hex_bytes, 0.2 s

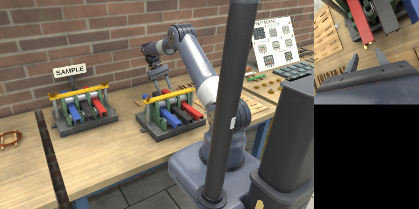R 40 556 1140, 37 87 -33, -89 23 -40, 53. Base. Camera 633, 0 50 87, 100 0 0

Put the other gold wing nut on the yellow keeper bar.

7D27F68988668A166B851800800800
